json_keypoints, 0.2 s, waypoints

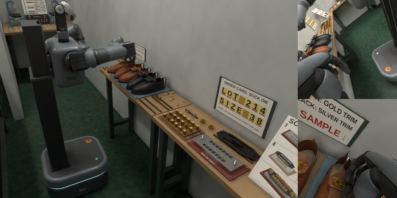R 552 168 867, -1 10 -100, 99 -13 -2, 0, tips 17 33 108, 25 55 110, 6 45 65, -13 42 58. L 250 441 876, 2 0 -100, -21 98 0, 45, tips 17 -4 124, 27 -88 125, 6 -44 75, -13 -40 66. Base. Camera -140 -1425 1485, 42 77 -48, 88 -47 3
{"right": {"points": [553.2, 156.3, 986.1, 542.0, 169.0, 866.9, 562.3, 166.4, 866.4], "thumb": [17.3, 33.0, 107.9], "index": [24.7, 55.2, 109.5], "middle": [5.6, 44.7, 65.4], "ring": [-13.5, 42.2, 58.3]}, "left": {"points": [247.7, 441.0, 995.6, 243.2, 472.6, 875.4, 256.6, 409.1, 875.8], "thumb": [16.9, -4.3, 123.7], "index": [27.3, -87.8, 125.0], "middle": [5.6, -43.6, 74.6], "ring": [-13.1, -40.0, 66.5]}, "base": [0.0, 0.0, 0.000]}

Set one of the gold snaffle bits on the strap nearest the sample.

{"right": {"points": [553.1, 156.8, 986.3, 540.7, 169.2, 867.0, 563.4, 166.1, 866.6], "thumb": [17.3, 31.0, 107.9], "index": [24.7, 57.1, 109.5], "middle": [5.6, 44.8, 65.4], "ring": [-13.2, 41.5, 58.9]}, "left": {"points": [247.3, 441.3, 995.7, 243.1, 472.3, 875.4, 256.4, 409.0, 876.0], "thumb": [17.1, -4.4, 123.7], "index": [27.1, -87.6, 125.0], "middle": [5.6, -43.9, 74.4], "ring": [-13.1, -39.9, 66.7]}, "base": [0.0, 0.0, -0.001]}
